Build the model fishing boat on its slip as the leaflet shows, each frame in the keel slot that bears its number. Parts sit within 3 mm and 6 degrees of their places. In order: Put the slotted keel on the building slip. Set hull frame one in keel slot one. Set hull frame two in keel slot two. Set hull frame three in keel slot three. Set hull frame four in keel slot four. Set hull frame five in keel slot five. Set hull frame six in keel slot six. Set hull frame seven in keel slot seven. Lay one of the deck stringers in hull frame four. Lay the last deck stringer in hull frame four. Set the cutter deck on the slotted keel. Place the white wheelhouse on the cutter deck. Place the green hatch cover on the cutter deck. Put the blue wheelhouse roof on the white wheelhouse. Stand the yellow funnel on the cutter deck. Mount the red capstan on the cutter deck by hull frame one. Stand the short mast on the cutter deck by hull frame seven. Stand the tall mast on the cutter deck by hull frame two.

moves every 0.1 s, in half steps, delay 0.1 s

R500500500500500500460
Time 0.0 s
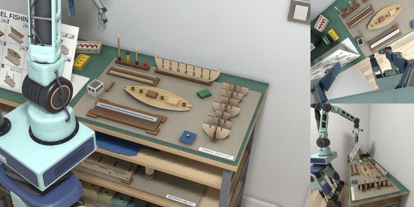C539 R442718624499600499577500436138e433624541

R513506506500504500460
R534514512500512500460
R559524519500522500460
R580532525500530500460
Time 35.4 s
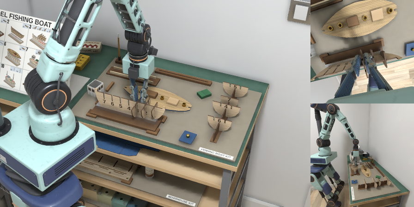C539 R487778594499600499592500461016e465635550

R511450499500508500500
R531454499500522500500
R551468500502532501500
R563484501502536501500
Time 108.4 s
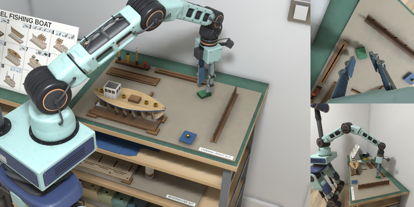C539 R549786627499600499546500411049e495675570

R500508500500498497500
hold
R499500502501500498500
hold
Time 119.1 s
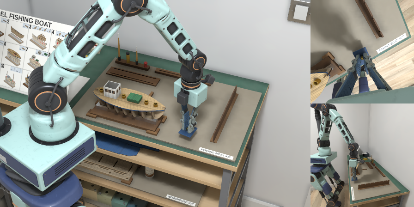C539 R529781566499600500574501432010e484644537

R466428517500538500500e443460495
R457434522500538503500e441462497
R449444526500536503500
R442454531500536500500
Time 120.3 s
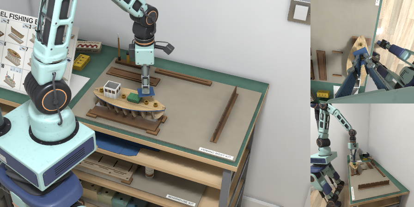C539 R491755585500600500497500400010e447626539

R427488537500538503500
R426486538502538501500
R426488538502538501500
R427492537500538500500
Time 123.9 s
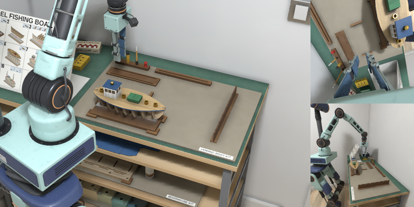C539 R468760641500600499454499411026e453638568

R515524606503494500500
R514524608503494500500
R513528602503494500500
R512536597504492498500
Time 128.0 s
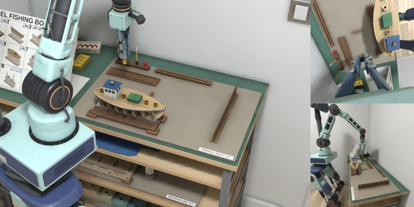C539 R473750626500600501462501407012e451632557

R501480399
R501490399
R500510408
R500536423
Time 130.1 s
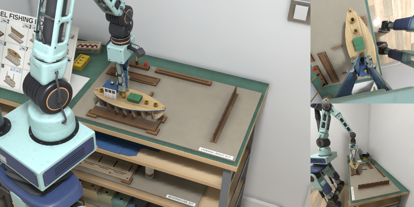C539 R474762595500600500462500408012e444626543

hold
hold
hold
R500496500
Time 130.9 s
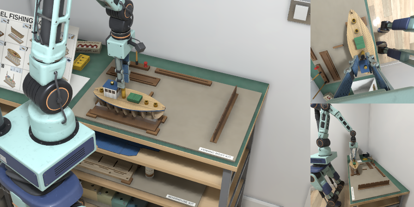C539 R474756596500600500462500408026e442625541

R521492586e545520543
R522512594e558528559
R524522596
R522524597
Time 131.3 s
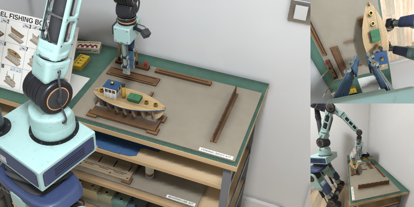C539 R478755614499600499462499408026e450629550

R522524594
R522522594
R521524596
R522524594
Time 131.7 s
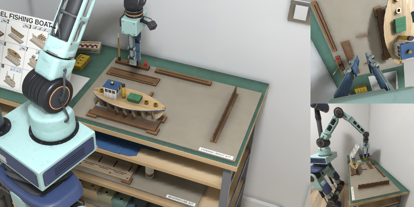C539 R483760635499600499462498408026e459639565

R522526594
R522530594
R522538591
R521548586e521580560
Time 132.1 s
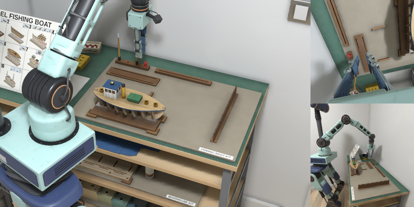C539 R488768658499600499462498408026e465657584

R518560571
R513568554
R506562531504500498500
R503552512
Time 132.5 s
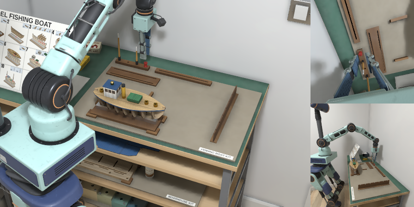C539 R491780669499600498462498408026e468670593

R502538504
R502530501
R500522500
R498518499
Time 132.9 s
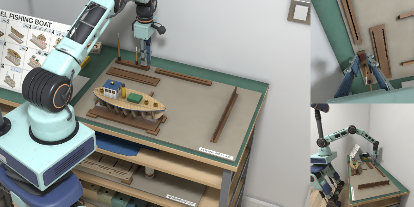C539 R491788670500600500462500408026e468676596

hold
R500502500
hold
hold
R500500500500500500474
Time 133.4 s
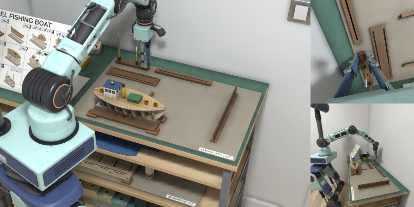C539 R491789670500600500462500408026e468676596

hold
hold
hold
hold
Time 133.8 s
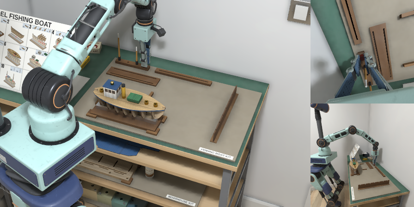C539 R491789670500600500462500408015e468676596

hold
R502490501
R502472501
R503448490
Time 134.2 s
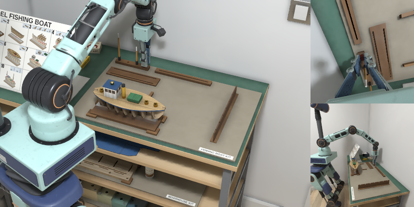C539 R491788670500600500462500408014e468675596

R504430470
R506432441
R509448418
R511464403e508430432
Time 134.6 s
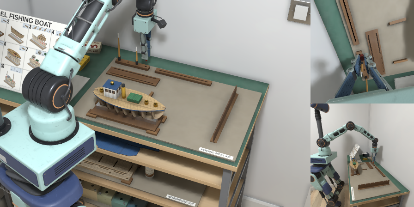C539 R492776664501600501462501408014e468664589

R511474396
R512480395
R514482396
R512484395
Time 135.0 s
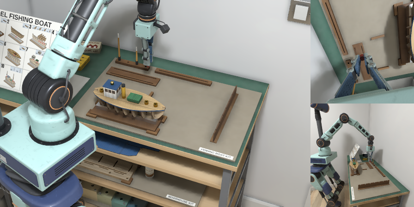C539 R494769642500600501462501408014e468649574

R512484395
R512482395
R514482396
R514482396
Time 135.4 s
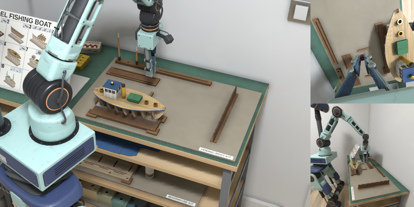C539 R497765619500600501462501408014e465638559

R512484395
R511484396
R512484402
R511494416497500500500
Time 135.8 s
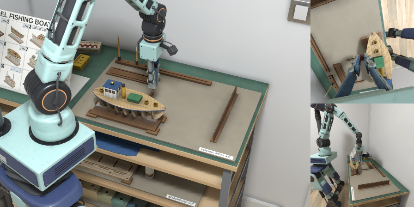C539 R500761594500600501462501408014e458630543

R508510442
R504516470
R502510488
hold
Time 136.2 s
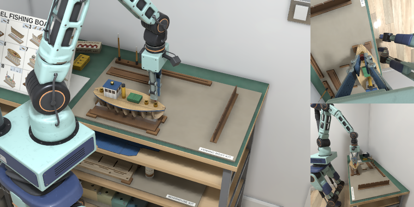C539 R502762583500600501462500408014e457629540

R500500500
hold
R502502501
R502506504
R501510506497500500500
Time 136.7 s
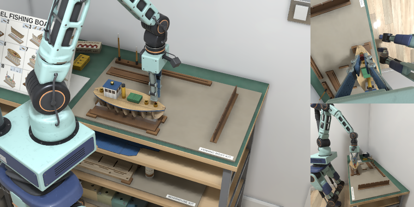C539 R502763583500600500462500408014e457629541

R500516503
R500518500
R500516500
R500510500e511504496
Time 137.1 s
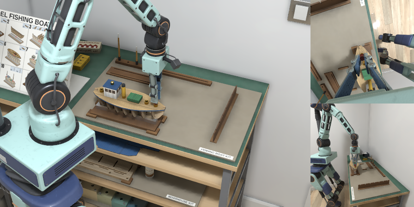C539 R502766584500600499462499408014e460631543

R500504500e507502495
hold
hold
R499502502500500500511
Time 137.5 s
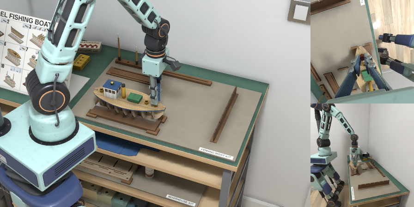C539 R502767583500600499462499408014e461631542

hold
hold
hold
R500498500
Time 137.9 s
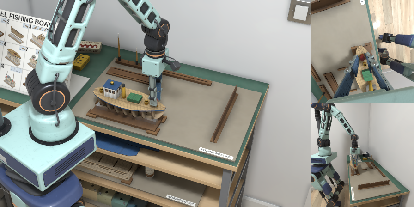C539 R502767584500600499462499408025e461631542

R500484500
R501470506
R494464533
R486468566
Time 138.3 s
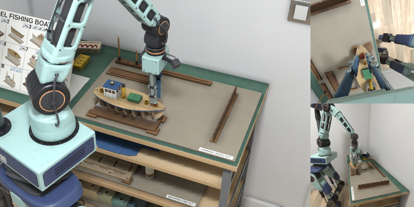C539 R502764584500600499462499408025e459630541

R480482589
R479498601
R478506605502500501500
R478508605503500500500
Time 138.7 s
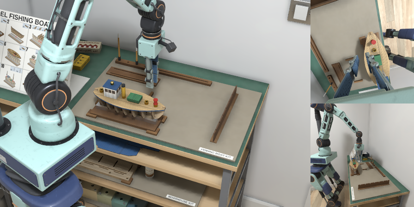C539 R497760604500600498462498408025e461633551

R476506604
R476506604
R479508603
R479508603e514540560
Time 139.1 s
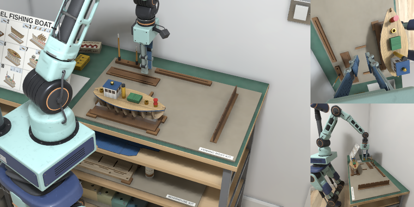C539 R493761624500600499462499408025e463638561

R478506605
R478506605
R476506604
R478508605503500500500
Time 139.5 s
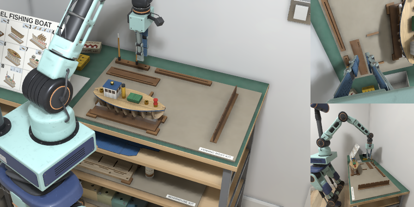C539 R487763650500600499462499408025e464651579

R479508601
R479510593
R485518570
R492528542
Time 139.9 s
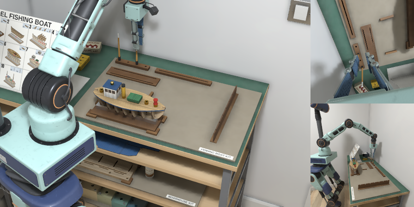C539 R483765671500600499462499408025e462665592

R498534519
R501536506
R500534500
R500530500
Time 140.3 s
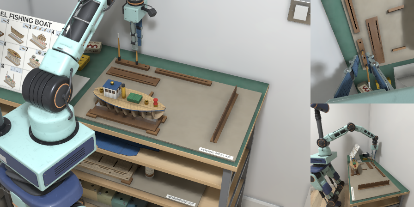C539 R482773674500600499462499408025e463670595

R500528500
R500524500
R500514500
hold
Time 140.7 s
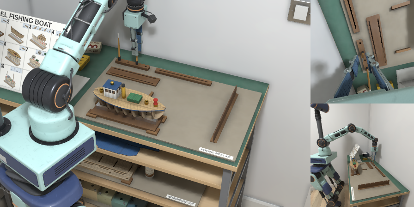C539 R482778674500600500462500408025e463671596

hold
R500500500500500500475
hold
hold
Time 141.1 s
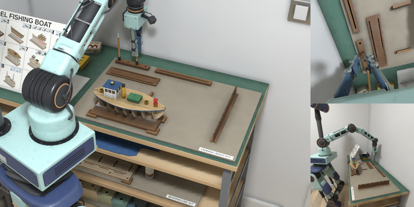C539 R482778674500600500462500408015e463672596

hold
hold
hold
R500496500
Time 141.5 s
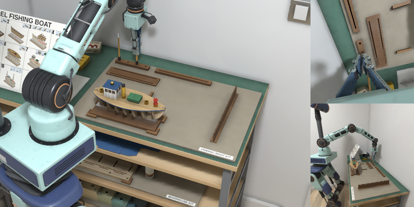C539 R482778674500600500462500408005e463672596

R498480499
R497460495e504478485
R492438478
R486428460
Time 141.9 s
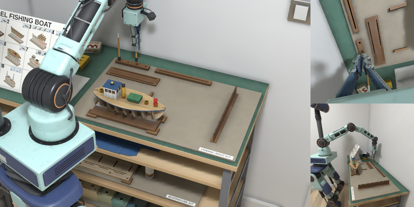C539 R481770672500600500462500408004e463666593

R474436436
R464452417
R460466406
R458474405
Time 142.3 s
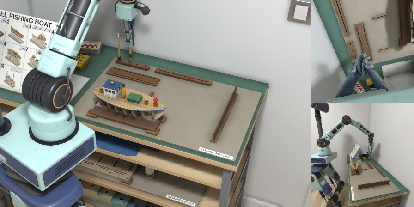C539 R476760658501600501462501408004e460652583

R458480405
R459480404
R458480402
R459480404
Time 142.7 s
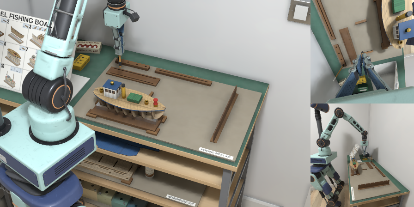C539 R466755637500600501462501408004e453637567

R461480405
R461480405
R460482406
R462486413
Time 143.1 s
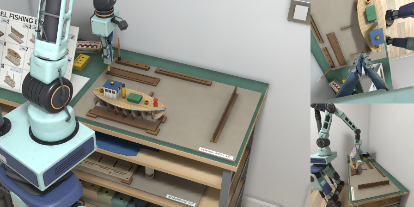C539 R457750614500600501462501408004e439626546

R473500435
R483514461
R491514483
R498504496
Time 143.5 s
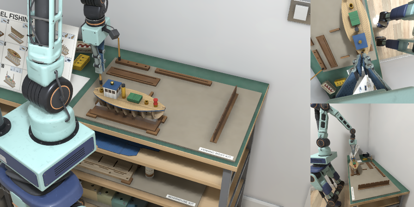C539 R453751604500600500462500408004e435624540

hold
hold
R502504497
R504508495
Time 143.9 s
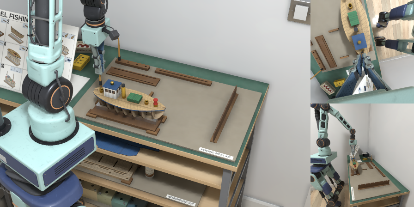C539 R453752604500600500462500408004e435624540

R502514497
R501520498
R500520500
R500514500
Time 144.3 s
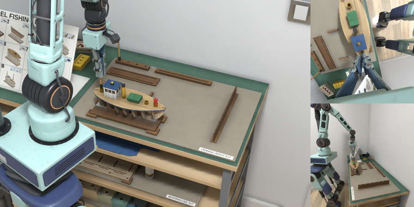C539 R453755603500600499461499408004e436624541

R500508500
hold
hold
R500502500500500500518
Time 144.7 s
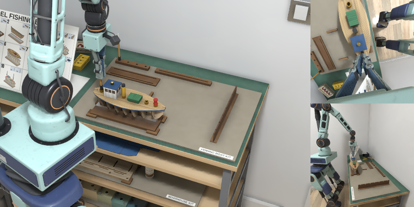C539 R453756603500600500462500408004e437625542

hold
hold
hold
hold
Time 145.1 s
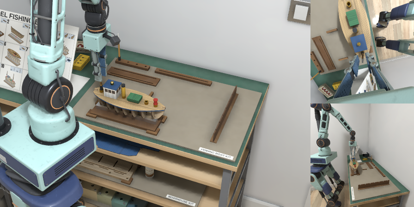C539 R453756603500600500461500408024e437625542

hold
R500492500
R500476500
R500462500
R500456500
R502456520
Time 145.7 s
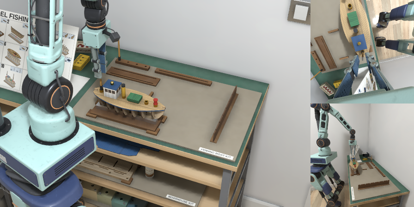C539 R453752603500600500462500408024e434624539

R507460552
R511474583
R514496598e552522570
R513512602e556530578
